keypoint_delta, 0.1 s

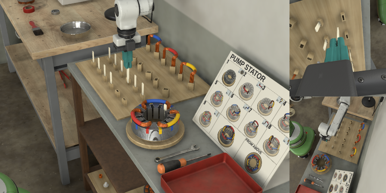R -74 817 1472, -1 100 0, -92 0 -39, 2. Base. Camera 1007, -1 55 84, 100 1 0

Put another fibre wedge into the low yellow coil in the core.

R546495448499501497507501503 B500500500
